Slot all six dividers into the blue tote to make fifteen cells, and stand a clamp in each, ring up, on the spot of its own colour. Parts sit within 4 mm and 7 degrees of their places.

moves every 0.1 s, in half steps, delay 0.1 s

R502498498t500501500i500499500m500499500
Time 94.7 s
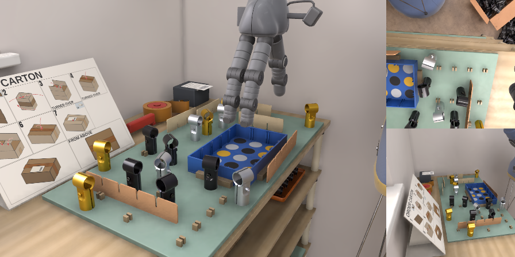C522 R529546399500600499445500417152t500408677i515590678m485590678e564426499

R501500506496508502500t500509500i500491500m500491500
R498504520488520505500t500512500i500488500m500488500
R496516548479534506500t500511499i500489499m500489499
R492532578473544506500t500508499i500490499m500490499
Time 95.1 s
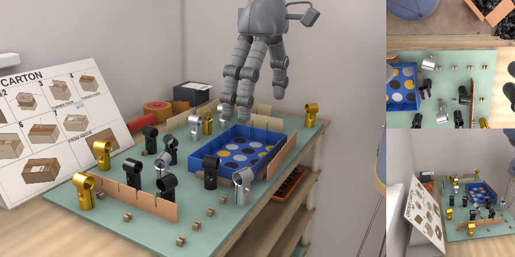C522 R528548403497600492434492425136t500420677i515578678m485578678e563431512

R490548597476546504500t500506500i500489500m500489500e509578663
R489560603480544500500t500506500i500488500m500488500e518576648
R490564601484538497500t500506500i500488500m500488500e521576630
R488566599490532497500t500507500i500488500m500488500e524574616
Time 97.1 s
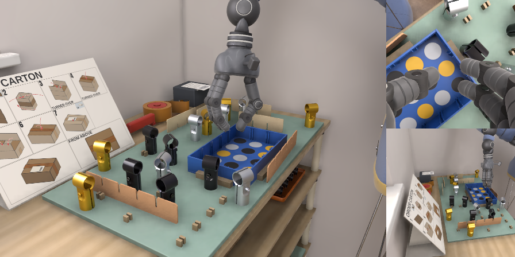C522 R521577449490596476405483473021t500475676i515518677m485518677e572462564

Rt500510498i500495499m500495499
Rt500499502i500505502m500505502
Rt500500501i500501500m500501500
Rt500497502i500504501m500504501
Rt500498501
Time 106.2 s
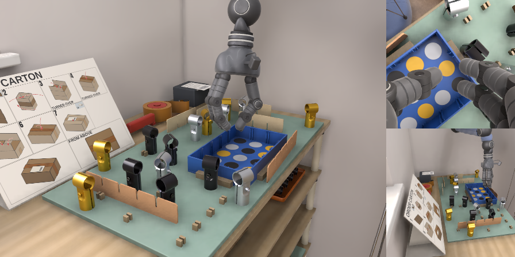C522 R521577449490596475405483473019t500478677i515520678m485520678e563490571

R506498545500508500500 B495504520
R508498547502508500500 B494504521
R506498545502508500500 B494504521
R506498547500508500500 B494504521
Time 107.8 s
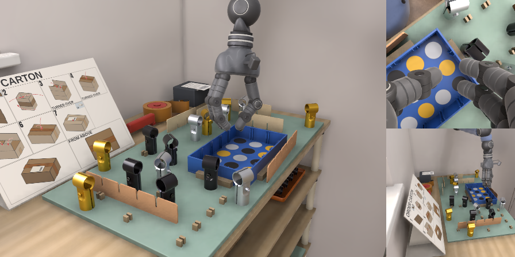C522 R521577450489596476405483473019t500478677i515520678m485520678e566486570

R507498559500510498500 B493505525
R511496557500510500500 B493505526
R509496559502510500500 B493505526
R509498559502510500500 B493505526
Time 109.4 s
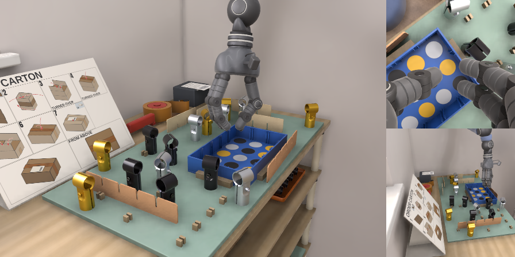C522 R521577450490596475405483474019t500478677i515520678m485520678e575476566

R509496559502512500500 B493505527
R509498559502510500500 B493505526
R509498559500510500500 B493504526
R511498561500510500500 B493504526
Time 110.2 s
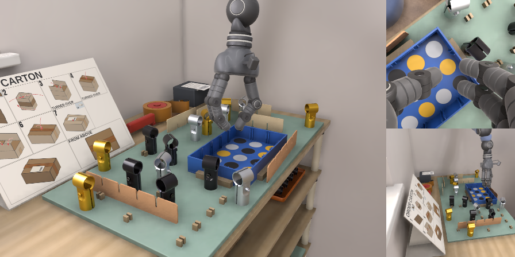C522 R521577450490596475405484474019t500478677i515520678m485520678e580469562

R509496557502510500500 B493505525
R509496557502510502500 B493504525
R509498555500510502500 B494504524
R509498555500510500500 B494505524
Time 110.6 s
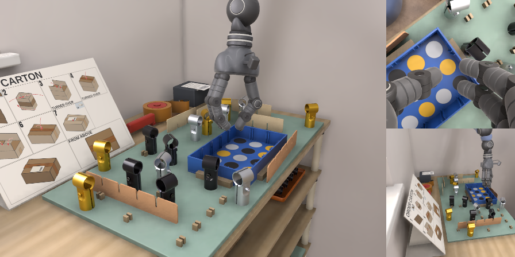C522 R521577450490596476405483474019t500478677i515520678m485520678e582464560

R509498555500510500500e556486525 B494505524
R510496553500510500500e558488525 B493504524
R510496553500510500500 B493504523
R510496553500510500500 B494504523
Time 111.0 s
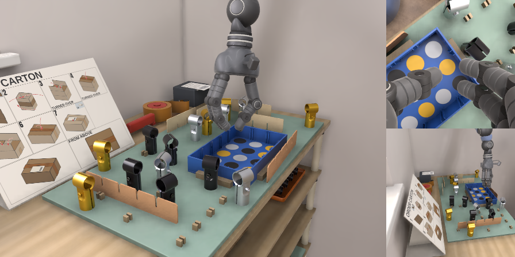C522 R521577450490596476405483474019t500478677i515520678m485520678e585461558

R510498553500508500500 B494504522
R508498551500508500500 B494504522
R508498549502510500500 B494504521
R508496547502510500500 B495504521
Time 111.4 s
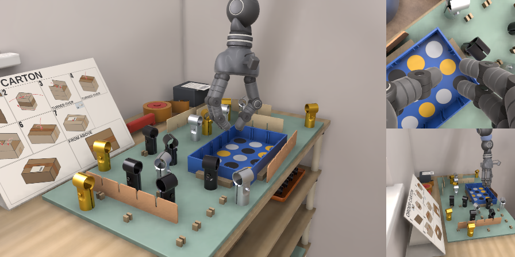C522 R521577450490596475405484474019t500478677i515520678m485520678e586457555

R508496549500508500500 B495504521
R508496547500508500500 B494504520
R510498547500508500500e547492518 B494504520
R510496545500508502500 B495504519
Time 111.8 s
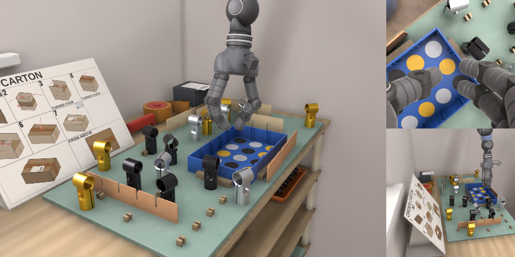C522 R521577450490597476405484474019t500478677i515520678m485520678e589454552

R508496543500508502500 B495504519
R507498541500506500500 B495503518
R507498539500506500500 B495503518
R507496541500508500500 B496503517
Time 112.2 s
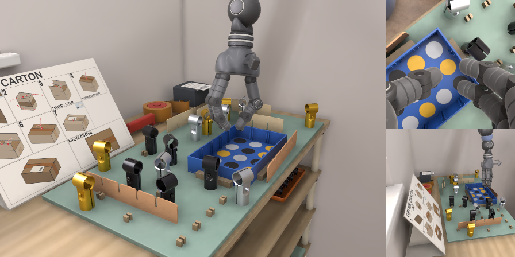C522 R521577450490596476405483474019t500478677i515520678m485520678e591452550

R507496539500508500500 B496503517
R507496537500506500500 B496503516
R507498535500506500500 B495503515
R507498535502506500500 B496503515
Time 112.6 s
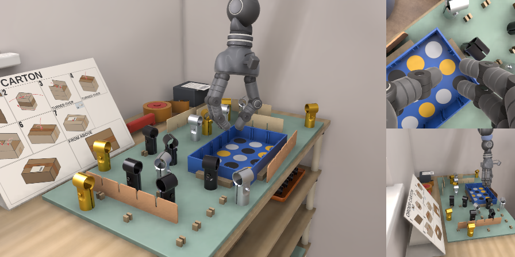C522 R521577450490596475405483474019t500478677i515520678m485520678e592449548

R507498535502506500500 B496503514
R505498533500506500500e525498508 B496503514
R504496528e529496512 B496502513
R504496526500504500500e521496508 B497502513
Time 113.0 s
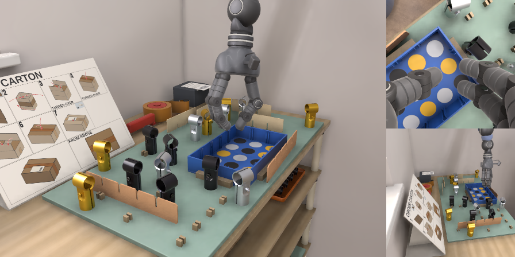C522 R521577450490596476405484474019t500478677i515520678m485520678e593447546

R506498529500506500500e523496508 B497502512
R506498525 B497502511
R504496520500504500500 B497502510
R504498520500504500500 B498502510
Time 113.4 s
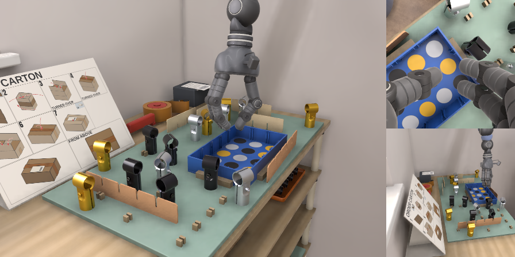C522 R521577450490596475405483474019t500478677i515520678m485520678e594446545

R504498522500504500500 B498502509
R504498520502504500500 B498502508
R503496516 B498502508
R503496514500502502500 B498501507
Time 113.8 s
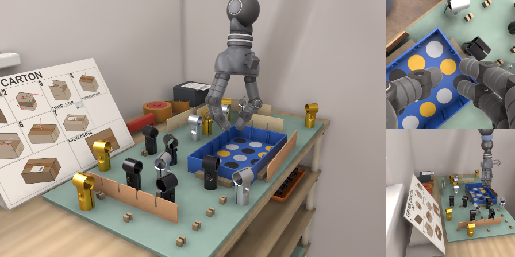C522 R521577450490597476405484474019t500478677i515520678m485520678e595444543

R503498514500504500500 B498501507
R503498512 B498501506
R503498508500502500500 B498501505
R503498508 B499501504
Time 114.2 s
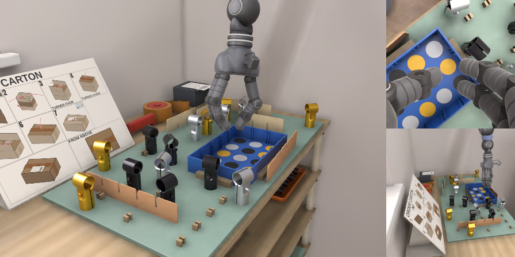C522 R521577450490597476405484474019t500478677i515520678m485520678e595444542

R503498508 B499501504
B499501503
R502496502500502500500 B499500502
R502496502
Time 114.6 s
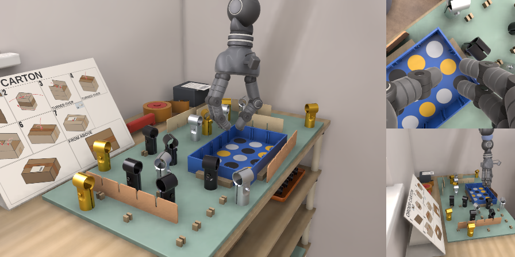C522 R522577450490596476405483474019t500478677i515520678m485520678e596443542

R502498502 B500500501
hold
hold
hold
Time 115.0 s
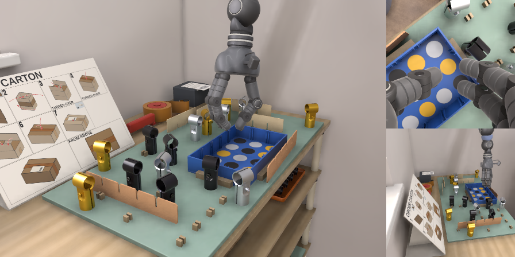C522 R521577450490596476405483474019t500478677i515520678m485520678e596443542

Re492494495
Re487480491
Re483468487
Re481464484
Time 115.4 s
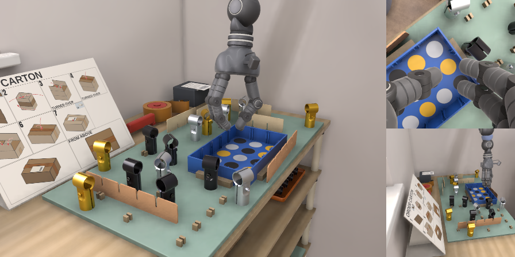C522 R522577450490596476405484474019t500478677i515520678m485520678e594439540

Re481466484
Re479466482
Re481468482
Re481468482
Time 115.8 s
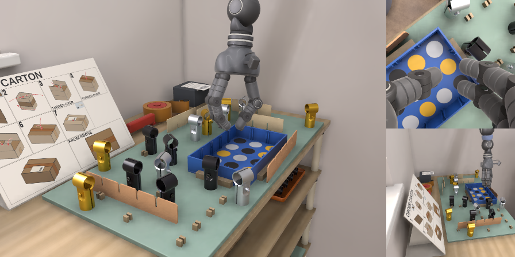C522 R521577450490597476405484474019t500478677i515520678m485520678e591431537

Re481468482
Re481468482
Re480470480
Re480470480
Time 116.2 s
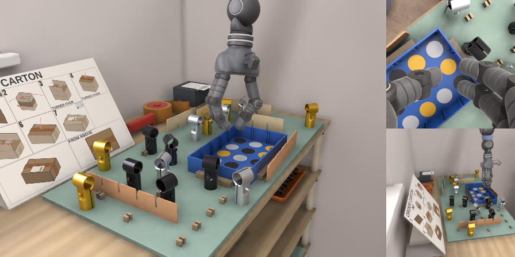C522 R521577450490596476405484474019t500478677i515520678m485520678e587424533

Re478472478
Re480472478
Re480474478
R502498500e480474478
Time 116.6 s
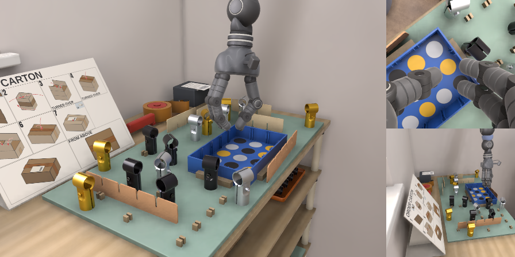C522 R521577450490597476405484474019t500478677i515520678m485520678e584417529

Re478474476
Re478474476
Re478476474
Re478476474
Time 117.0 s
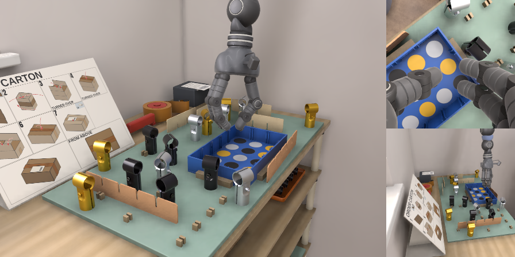C522 R521577450490597476405484474019t500478677i515520678m485520678e580411524

Re478478474
Re478478474
Re476478474
Re476478472
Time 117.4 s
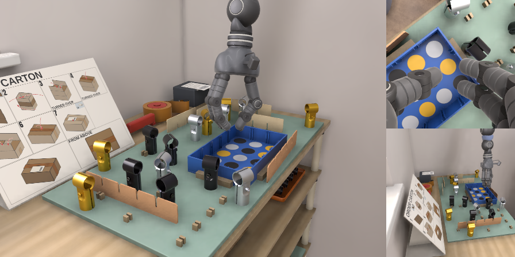C522 R521577450490597476405484474019t500478677i515520678m485520678e576405518

Re476480472
Re476482472
Re476482470
Re476482470
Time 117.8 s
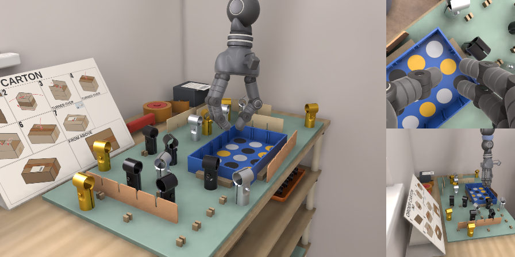C522 R521577450490597476405484474019t500478677i515520678m485520678e571400512

Re476484470
Re474484470
Re475486468
Re475486468
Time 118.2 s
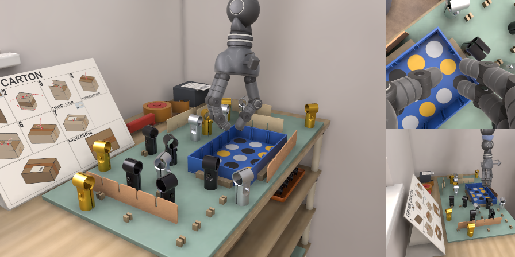C522 R521577450490597476405484474019t500478677i515520678m485520678e567395505

Re475488468
Re475488468
Re475490468
Re475490466
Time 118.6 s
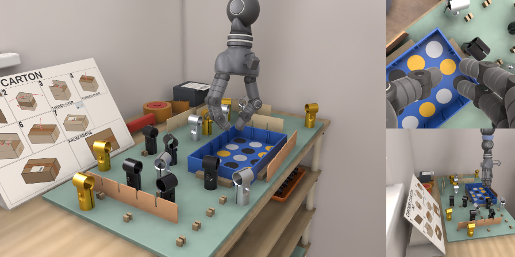C522 R521577450490597476405484474019t500478677i515520678m485520678e562391498

Re475492466
R504498500e473492466
Re473494464
Re475494464
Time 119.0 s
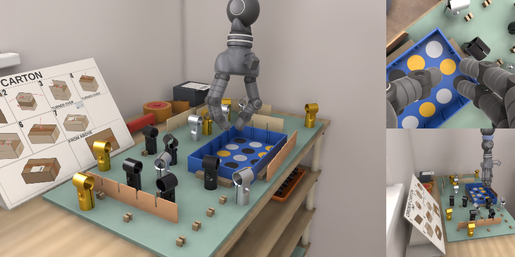C522 R521577450490597476405484474019t500478677i515520678m485520678e558388490

Re478498470
hold
hold
hold
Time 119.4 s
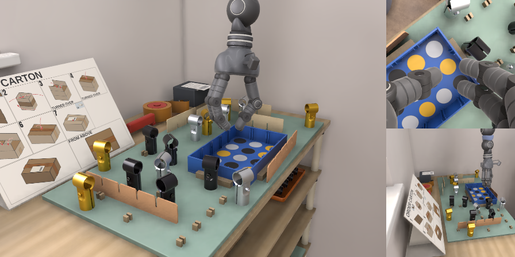C522 R521577450490597476405484474019t500478677i515520678m485520678e555387485

R489490493502496500500
R472486480504490500500
R447494463506480500500e470514475
R430506452508472501500e452530470
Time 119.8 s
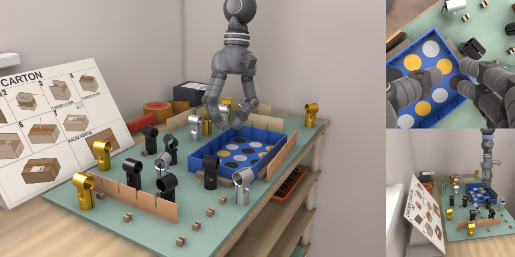C522 R517576447491597477406484469019t500478677i515520678m485520678e553387482

R414516443510468501500e443544467
R407520438510466501500e439552467
R407524438510466503500e437558463
R407524440512466505500e437560457
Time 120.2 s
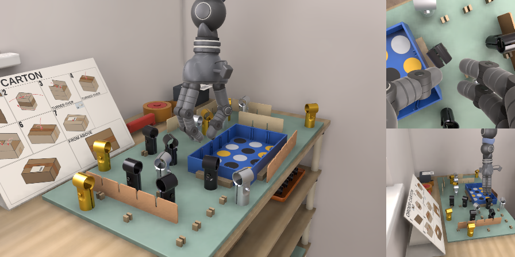C522 R498580435496598482417487446019t500478677i515520678m485520678e541396474

R409526438512466505500e444576477
R411528438510466505500e453600512
R415530441507466507500e461622539
R422530449507470507500e465630539
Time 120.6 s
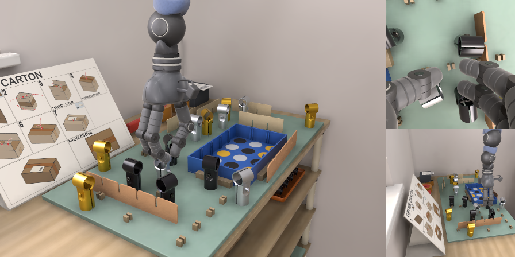C522 R479586422497599489433490427019t500478677i515520678m485520678e532413474

R441524463507478507500e471598516
R464518475506486504500
R483508485502492504500
R497504492
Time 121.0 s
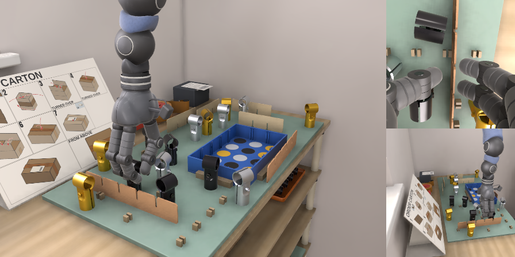C522 R467592415496600493445492417019t500478677i515520678m485520678e527426475

hold
hold
hold
hold
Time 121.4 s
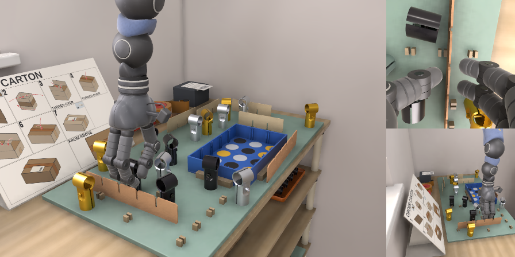C522 R466593415495600492445491417019t500478677i515520678m485520678e527427475

hold
hold
R504494500
hold
R502494500
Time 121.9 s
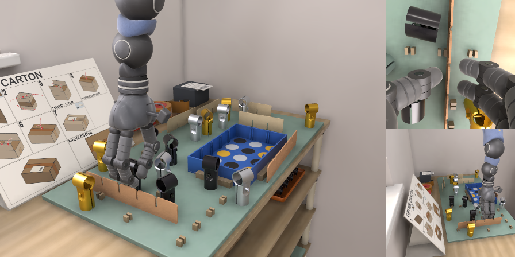C522 R466593415495600492445491417019t500478677i515520678m485520678e527427475

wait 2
R504496500
R504506500t500502499i500499500m500499500
R506526499t500507498i500496499m500496499
R506538499t500505500i500496500m500496500
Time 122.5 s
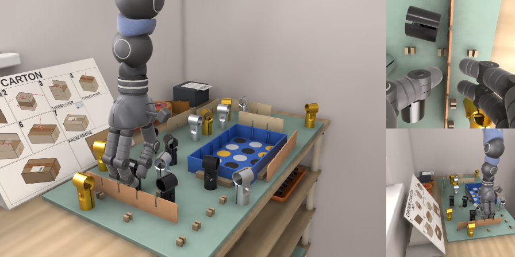C522 R466594414495600492445491417018t500479676i515519678m485519678e526429475

R504538498i500496501m500496501e485538491
R504526500t500502501i500497501m500497501
R504512500t500504500i500496500m500496500
R504502500t500504500i500494500m500494500
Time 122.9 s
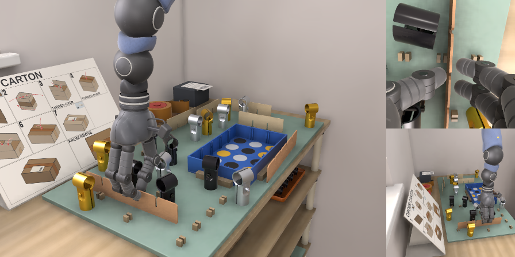C522 R466601414495600492445491417009t500484676i515515678m485515678e524434474

Rt500504500
Rt500504500i500495500m500495500
Rt500501500i500499499m500499499
Rt500509495i500492496m500492496
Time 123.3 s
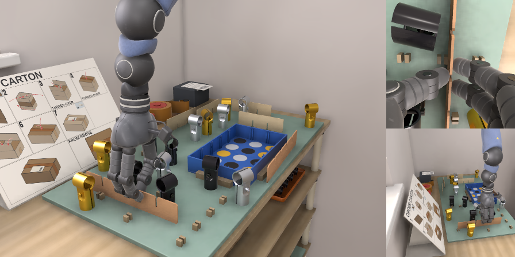C522 R467602414495600492445491417000t500488677i515510679m485510679e524434474

Rt500518491i500485493m500485493
Rt500524487i500481491m500481491
R504480500
R504454500m500481491
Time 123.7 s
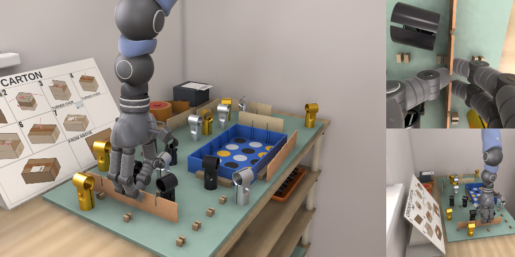C522 R466602414495600492445491417000t500490675i515509677m485509677e525433474

R504428500
R508414503500498500500e518442501
R510408505502494500500e522432498
R521412518502486500500e528428500
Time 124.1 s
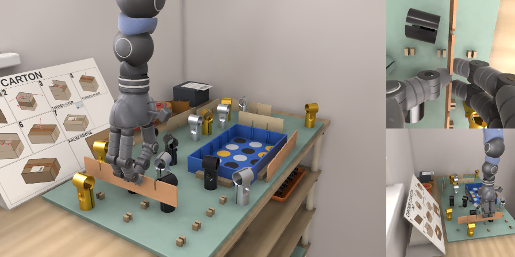C522 R467587415495600492446490416000t500490675i515509677m485509677e529420476

R533422533500478500500e536430507
R550440554500466500500e539428511
R568462572502454500500e541434511
R581482585502444500500e540440507
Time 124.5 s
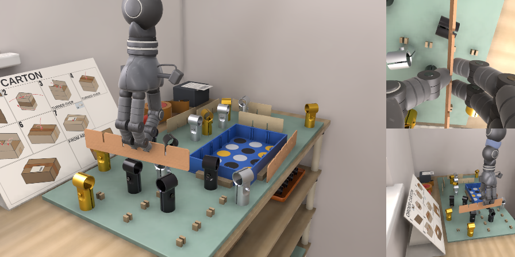C522 R475573423495600491464490407000t500490675i515509677m485509677e539403478

R587494590500440500500e536448505
R589496592500438500500e532452503
R589498592500438500500e528458498
R589498592500438500500
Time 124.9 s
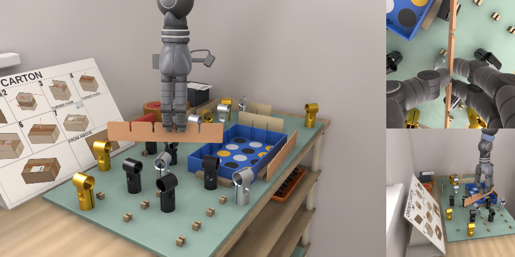C522 R492572442498600490507491401000t500490675i515509677m485509677e548390478

R589498594500438500500
R589498594500438500500e517474493
R589500592500438500500e509480489
R587504590502440500500e503490492
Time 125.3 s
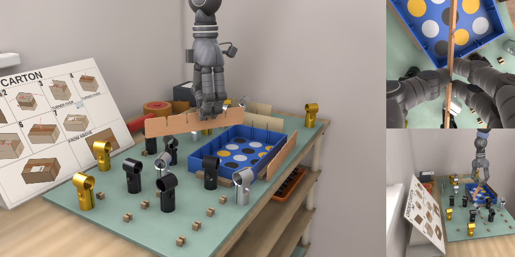C522 R511572461502600490549491413000t500490675i515509677m485509677e553383477

R583514585500442500500e496504500
R570534572500452500500e481528508
R552552554500464500500e469550515
R531556533500478500500
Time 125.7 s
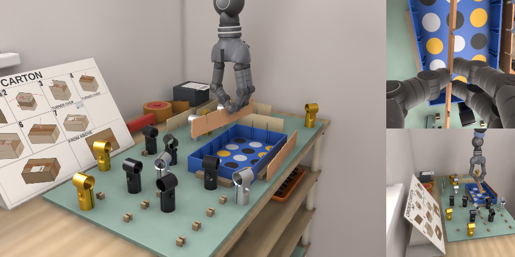C522 R526578478504600492578491438000t500490675i515509677m485509677e551386478

R517550515500488500500
R510532505
R506514500
R504502498
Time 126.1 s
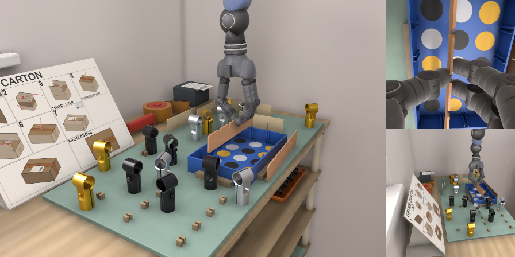C522 R529587481505600492583491445000t500490675i515509677m485509677e547393480

hold
hold
hold
hold
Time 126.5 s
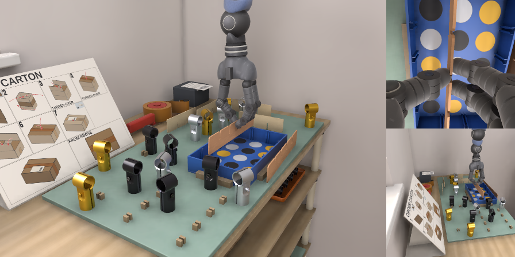C522 R529588481505600492583491444000t500490675i515509677m485509677e547393481

hold
R502498500
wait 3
R502500502
R500506502
R500508504500500502500
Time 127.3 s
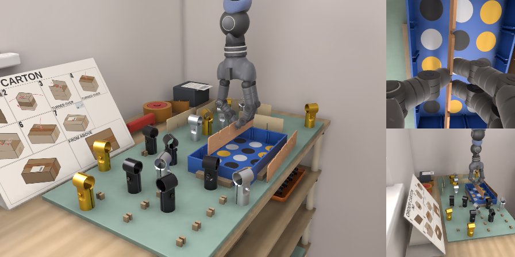C522 R529588481505600492583491444000t500490675i515509677m485509677e547394481

R500508502
R502508500
R504508500
R506506502
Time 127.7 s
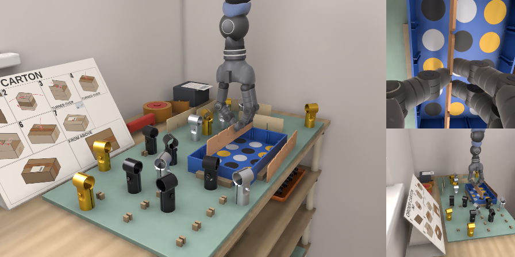C522 R528591481504600492583492444000t500490675i515509677m485509677e546396482

R506502504
R506502504
R504500502502500500500
R502500498502500498500
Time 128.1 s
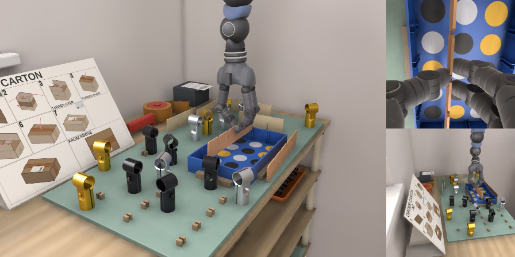C522 R529592482504600492583492444000t500490675i515509677m485509677e546397482

R500500498504500498500
R500502498504500498500
R502504498502500498500
R502506498
